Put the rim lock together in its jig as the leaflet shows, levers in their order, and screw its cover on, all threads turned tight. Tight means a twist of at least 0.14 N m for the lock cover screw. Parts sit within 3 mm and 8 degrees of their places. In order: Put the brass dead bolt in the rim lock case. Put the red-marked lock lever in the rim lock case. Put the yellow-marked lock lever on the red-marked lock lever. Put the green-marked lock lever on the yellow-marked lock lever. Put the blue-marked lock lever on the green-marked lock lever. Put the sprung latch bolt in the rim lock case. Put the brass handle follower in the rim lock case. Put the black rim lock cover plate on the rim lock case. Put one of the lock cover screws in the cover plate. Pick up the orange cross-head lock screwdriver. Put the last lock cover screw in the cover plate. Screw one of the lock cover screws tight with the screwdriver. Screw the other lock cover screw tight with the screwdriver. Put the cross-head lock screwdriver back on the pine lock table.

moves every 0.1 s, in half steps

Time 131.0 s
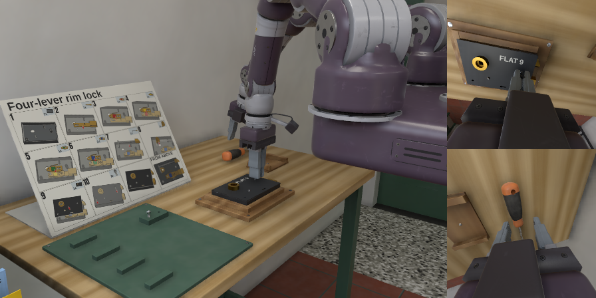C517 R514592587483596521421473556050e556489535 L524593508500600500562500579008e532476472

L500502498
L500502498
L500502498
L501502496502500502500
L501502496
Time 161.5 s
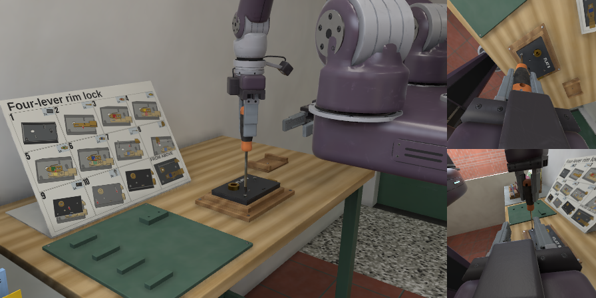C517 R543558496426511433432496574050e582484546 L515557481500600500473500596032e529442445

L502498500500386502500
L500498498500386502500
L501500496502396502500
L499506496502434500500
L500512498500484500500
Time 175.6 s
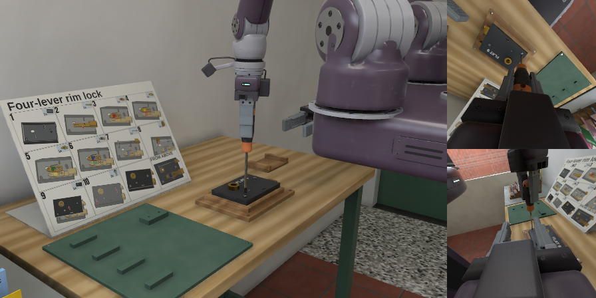C517 R543558496426511433432496574050e583484546 L515557481500600500484500401032e529443444

L501498496500392500500
L500498498500386500500
L499498496500386500500
L499498496500386500500
L502498498500384502500
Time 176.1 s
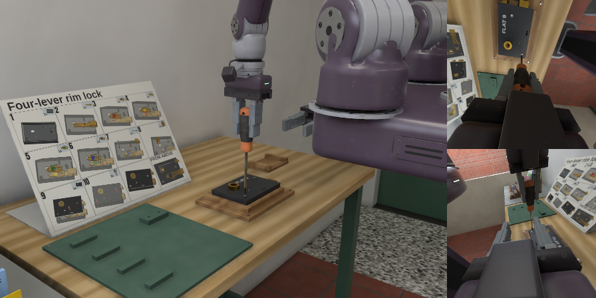C517 R543558496426511433432496574050e583484546 L515557480500600500583500444032e529443444

L504498499500384502500
L503498494502386500500
L501498494502386500500
L501498496500386500500
L500498498500386500500
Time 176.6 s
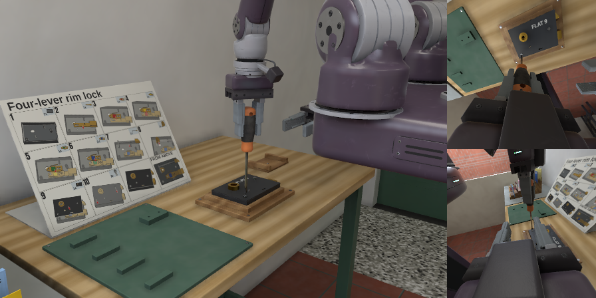C517 R543558496426511433432496574050e583484546 L515557480500600500590500544032e529443444

L500498500500384500500
L500498498500384500500
L500498498500386500500
L503498496502386502500
L503498496502384502500
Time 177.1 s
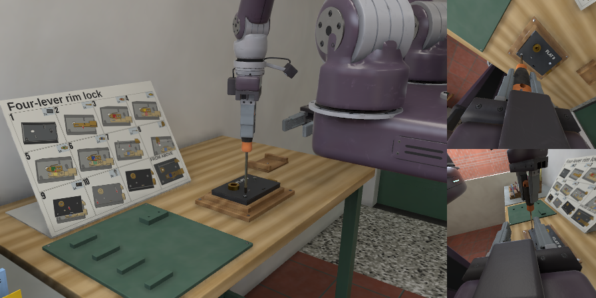C517 R543558496426511433432496574050e583484546 L516557481500600500505500600032e529443444

L500498498500384500500
L498498500500386500500
L498500500500386500500
L503498496502386502500
L503500496502394502500
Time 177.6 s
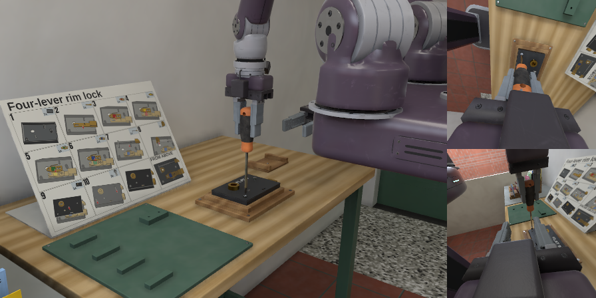C517 R543558496426511433432496574050e583484546 L516557481500600500416500554032e529443444

L498506498500434500500
L498512498500484500500
L500508498500542500500
L500504500500588498500
L501502496502612498500
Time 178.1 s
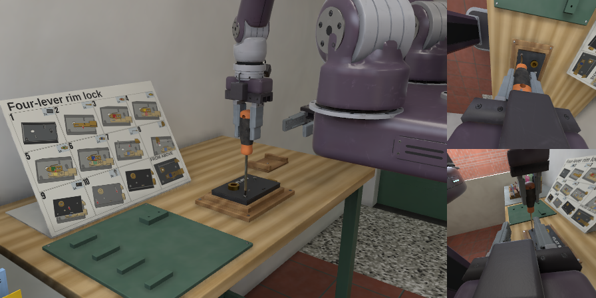C517 R543558496426511433432496574050e583484546 L515559481500600499430501571032e529444445

L501502496502618498500
L503502494502618500500
L502502498500618500500
L498502498500620498500
L498502498500620498500
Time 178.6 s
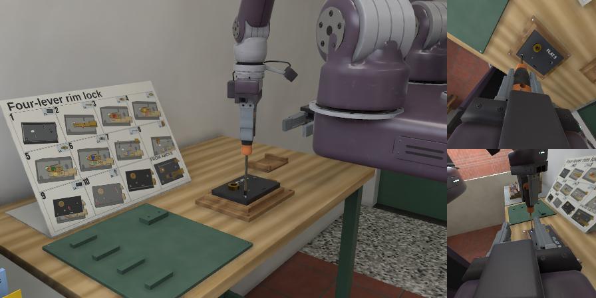C517 R543558496426511433432496574050e582484546 L515559480500600499530500595032e529444445

L499502496502618498500
L501502496502618500500
L501502496502620500500
L500502500500620500500
L500502500500618500500
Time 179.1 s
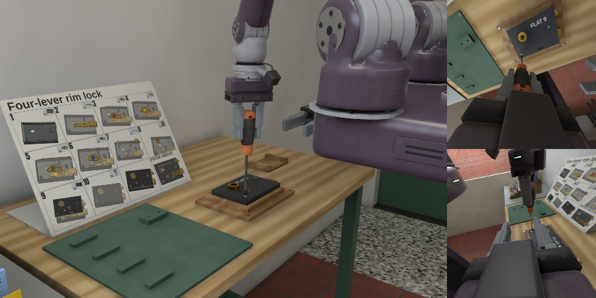C517 R543558496426511433433496574050e583484546 L515559480500600499598500519032e529444445

L502502498502618500500
L500502498502620498500
L500502498502620498500
L500502498502618498500
L498502498502618498500
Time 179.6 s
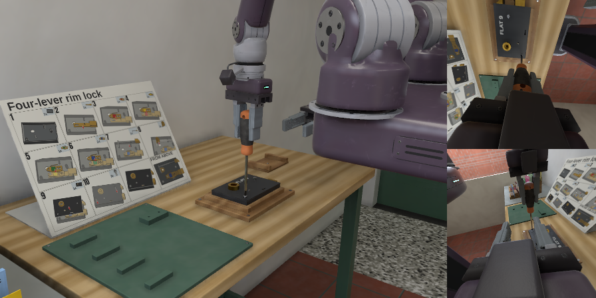C517 R543558496426511433432496574050e583484546 L515559480500600499563500423032e529444445

L500502500500620498500
L502502500500618500500
L502502498502618500500
L500502498502608498500
L501502496502568498500
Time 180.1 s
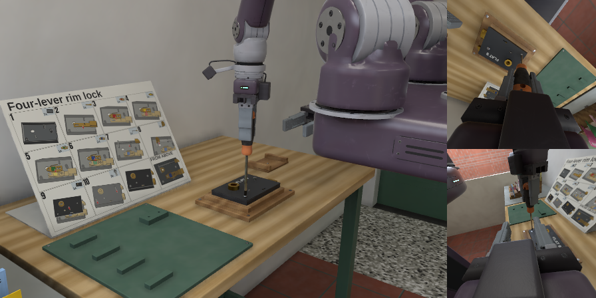C517 R543558496426511433432496574050e583484546 L515559480500600499475499403032e529444445

L499502496502528498500
L500502498
L502502500500502500500
hold
L500502498
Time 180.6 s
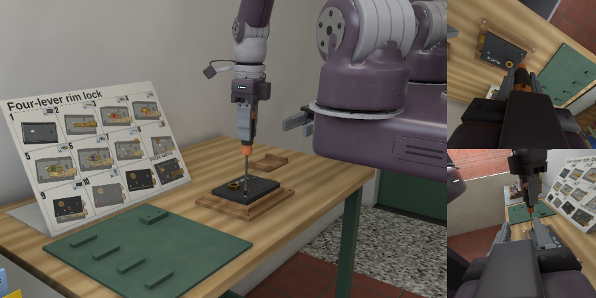C517 R543558496426511433433496574050e583484546 L515559481500600499464499407032e529444445

L500500498
L502494498502492500500
L503486496502478500500
L503486496502444500500
L499494496500410500500
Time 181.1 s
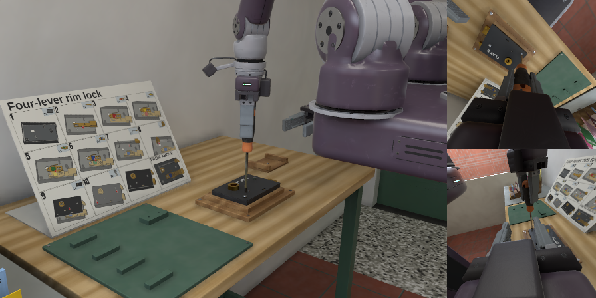C517 R543558496426511433432496574050e583484546 L515557480500600500493500400032e529443444

L499498496500392500500
L498498498500386500500
Re500500498 L500498498500386500500e497496506
L501498496500386500500
L503498496500384502500
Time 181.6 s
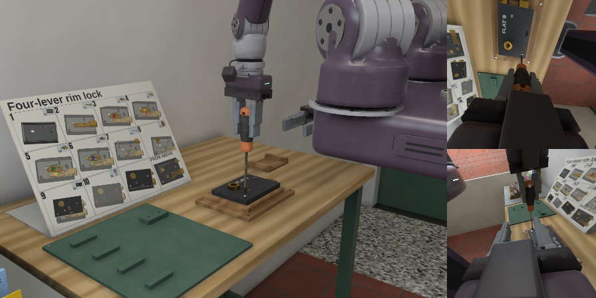C517 R543558496426511433432496574050e583484546 L515557480500600500583500444032e529442444

L505500497500384502500
L503498496502386500500
L501498496502386500500
L498498498500384500500
L500498500500384500500
